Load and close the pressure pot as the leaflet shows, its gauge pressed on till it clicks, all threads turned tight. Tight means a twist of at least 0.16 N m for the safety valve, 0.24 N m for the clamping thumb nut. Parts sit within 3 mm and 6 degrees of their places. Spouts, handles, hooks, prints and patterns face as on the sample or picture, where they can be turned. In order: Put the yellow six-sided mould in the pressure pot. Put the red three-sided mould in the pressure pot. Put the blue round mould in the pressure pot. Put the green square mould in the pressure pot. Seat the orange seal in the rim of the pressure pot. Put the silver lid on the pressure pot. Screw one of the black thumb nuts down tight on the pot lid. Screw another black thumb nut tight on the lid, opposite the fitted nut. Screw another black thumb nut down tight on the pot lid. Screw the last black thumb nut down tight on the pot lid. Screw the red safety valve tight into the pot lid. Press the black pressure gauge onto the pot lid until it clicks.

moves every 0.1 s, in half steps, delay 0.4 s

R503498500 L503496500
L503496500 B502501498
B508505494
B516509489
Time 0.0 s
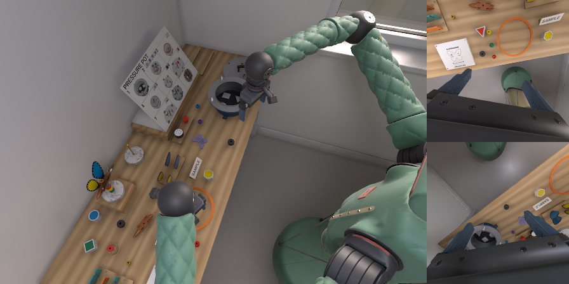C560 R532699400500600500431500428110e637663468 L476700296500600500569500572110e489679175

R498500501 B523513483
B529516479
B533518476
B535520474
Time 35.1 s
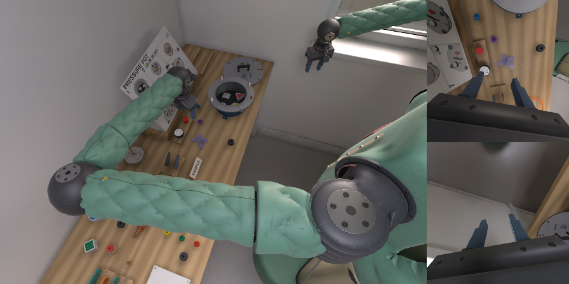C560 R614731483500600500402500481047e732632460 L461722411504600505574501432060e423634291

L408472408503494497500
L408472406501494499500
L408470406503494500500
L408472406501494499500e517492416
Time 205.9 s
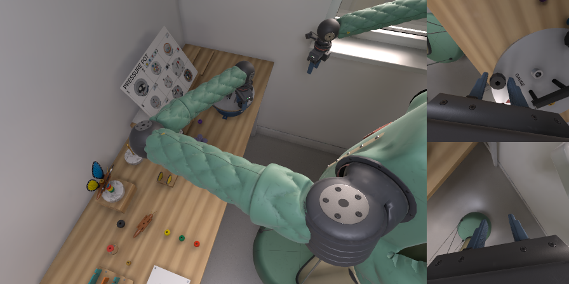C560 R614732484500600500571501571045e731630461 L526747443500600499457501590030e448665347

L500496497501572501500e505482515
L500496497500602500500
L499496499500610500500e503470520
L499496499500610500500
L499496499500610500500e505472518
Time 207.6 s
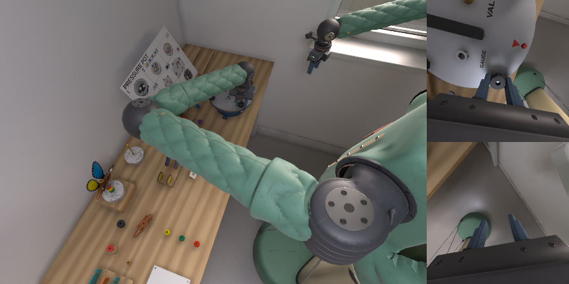C560 R614731484500600500571500571045e731630461 L526747443500600500586500449030e448646354

L501498499500610500500
L501498499500612500500e510488515
L501498499500610500500
L500498497500612500500e509486514
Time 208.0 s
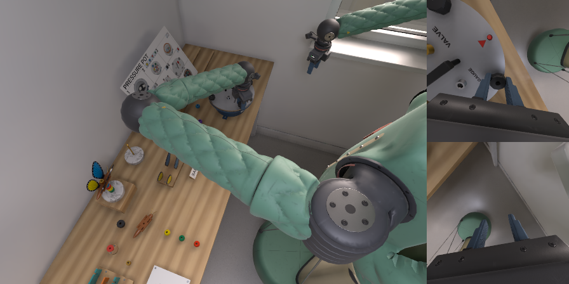C560 R614732484500600500571501571045e731630461 L526747443500600500522500403030e449641356

L500498497500612500500
L500498497500612500500e512488517
L500498497500610500500
L500498497500608500500
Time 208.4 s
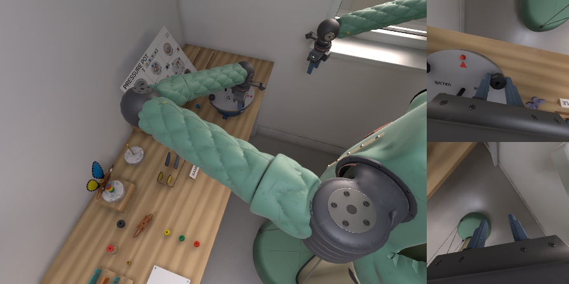C560 R614732484500600500571500571045e731630461 L526747443500600500445500416030e449637358

L500498497500608500500e510496513
L500498497500610500500
L500498497500582500500e510496513
L500498497500538500500
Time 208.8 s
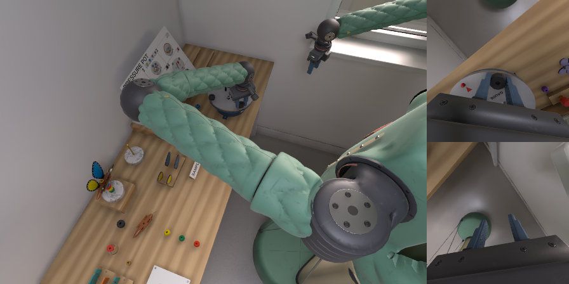C560 R615732484500600500571501571045e731630461 L526747443500600500401500483030e450634359

hold
hold
L500498497500500500514
hold
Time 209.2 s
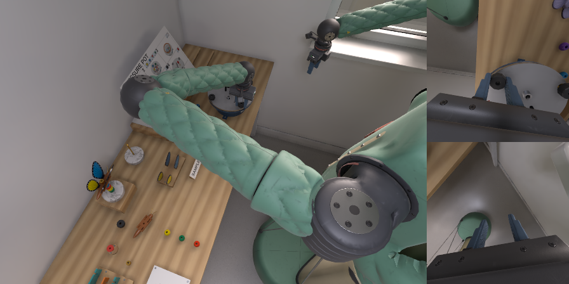C560 R614731484500600500571500571045e730629462 L526747443500600500412500547030e451632360

hold
hold
L500496497500498500500
L500496497500470500500
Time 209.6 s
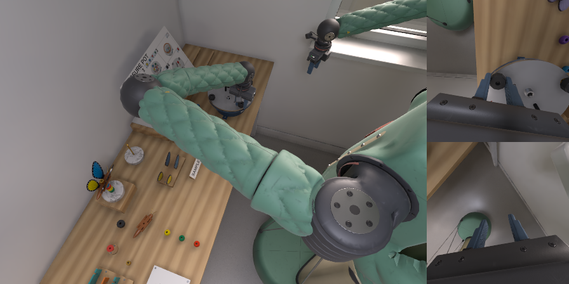C560 R614732484500600500571501571045e730629462 L526747443500600500413500548030e451632360

L499496496500426500500
L499498496500396500500e501524499
L500498497500386500500
L501496499501386501500e506520506
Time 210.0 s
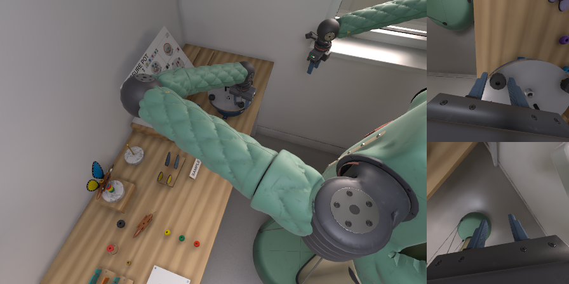C560 R614732484500600500571501571045e730629462 L526747443500600500409500541044e451632360

L500498497500388500500
L500498497500386500500e501526499
L500496497500386500500
L500498497500384500500e503524500
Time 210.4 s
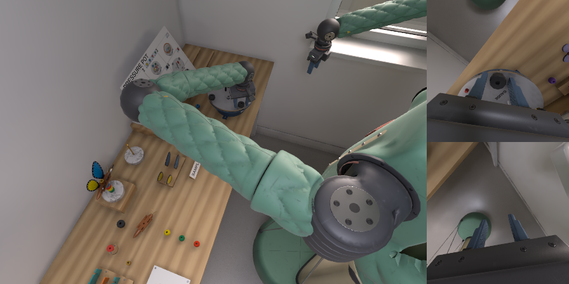C560 R614732484500600500571500571045e730629462 L526747443500600500407500464044e450636358

L499498496500386500500
L500498497500386500500
L500498497500384500500e503530497
L500498497500386500500
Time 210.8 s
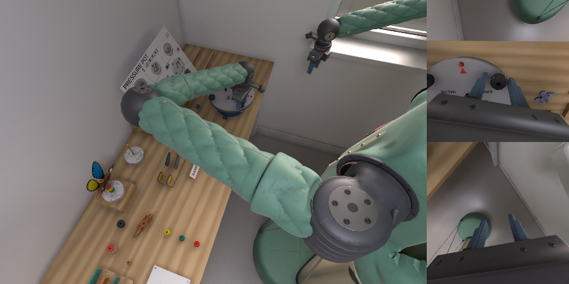C560 R614732484500600500571501571045e730629462 L526747443500600500465500406044e449640357

L500496497501386501500e504528499
L501498496500384500500e506530500
L500496497500386500500
L500498497500386500500e506528500
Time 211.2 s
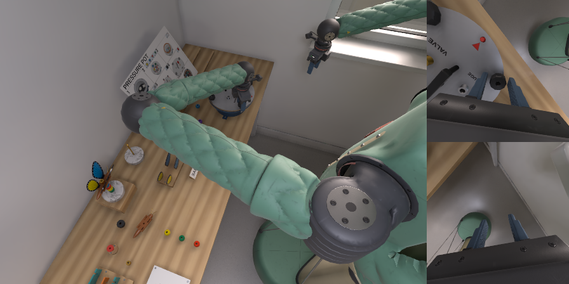C560 R614731484500600500571501571045e730629462 L526747443500600500545500411044e448644354

L499498496500384500500
L499496499500386500500
L500498497500388500500e506538494
L500498497500388500500e507530498
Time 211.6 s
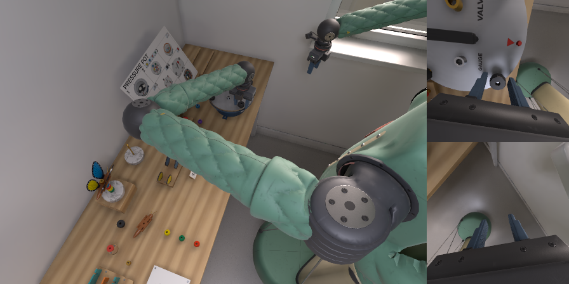C560 R614732484500600500571501571045e730629462 L526747443500600500597500474044e448649353

L500498497500384500500
L501498496500386500500
L501498496501384501500e507538493
L500496497501414501500
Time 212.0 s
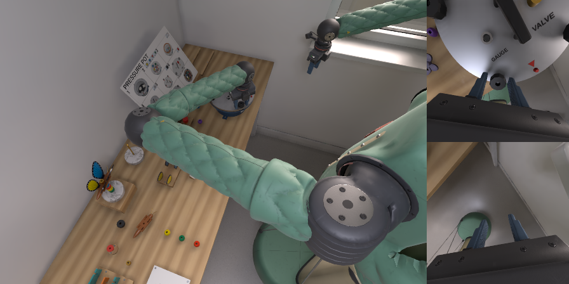C560 R614731484500600500571501571045e730629462 L526747443500600500583500555044e448655350

L500496500500458500500
L500498497
L500498497500500500460
L500498497503502500460
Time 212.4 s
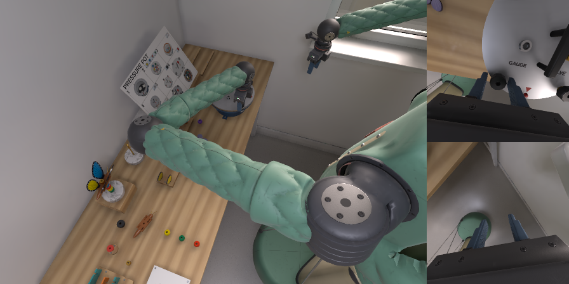C560 R614731484500600500571501571045e730629462 L526747443500600500523500597044e448662348

L500498497501500499460
L500498497500500500500
hold
L500498497500528500500e506490514
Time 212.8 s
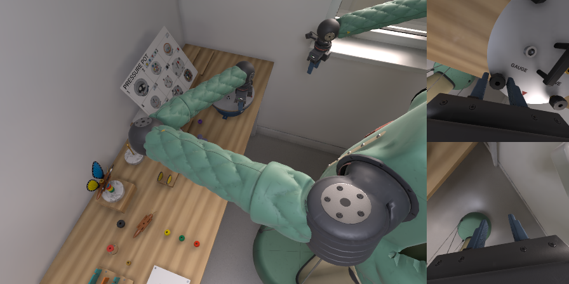C560 R614731484500600500571501571045e730629462 L526747443500600500518500598030e448663347

L500498497500570500500
L500498497500600500500
L500498497500606500500e506476520
L500498497500608500500
